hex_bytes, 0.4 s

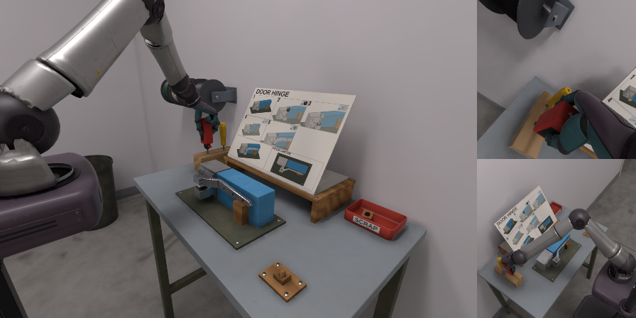R -136 245 986, 0 100 0, 80 0 60, 36, tips 15 20 124, 23 71 125, 6 71 125, -10 41 58, -22 41 53. Base. Camera 416, 0 35 94, 100 1 0

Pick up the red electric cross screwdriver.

7FD7F54D6800800800C788008008008008008008008008008018097EF7FC80B7E9800800800
